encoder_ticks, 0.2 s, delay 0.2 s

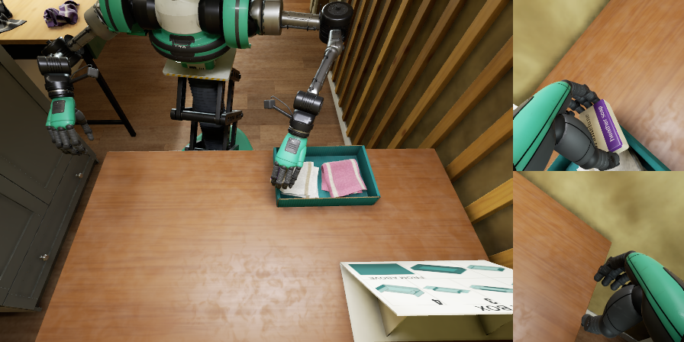R joints 43 57 -26 123 51 -69 33, 529 -190 168, 20 15 -97, 94 24 23, 53, tips 15 13 124, 21 81 125, 4 82 125, -13 81 121, -28 83 110. L joints -11 95 12 105 93 -44 4, 504 400 109, -1 -5 -100, -97 23 0, 75, tips 15 -1 124, 21 -91 125, 4 -91 125, -13 -91 122, -28 -89 109. Torso joints 232. Base. Camera 942 390 774, -54 -8 -84, -15 99 0
2532,2696,1747,3450,2629,1266,2425,53,15,13,124,21,81,125,4,82,125,-13,81,121,-28,83,110,1918,3128,2186,3246,3107,1542,2089,75,15,-1,124,21,-91,125,4,-91,125,-13,-91,122,-28,-89,109,232,0,0,2048

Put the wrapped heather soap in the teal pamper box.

2532,2697,1747,3451,2629,1266,2425,54,15,13,124,21,80,125,4,81,125,-13,81,121,-28,83,110,1925,2877,2309,3285,2887,1352,2126,60,15,-15,125,21,-85,126,4,-86,125,-13,-89,122,-28,-89,110,232,0,0,2048
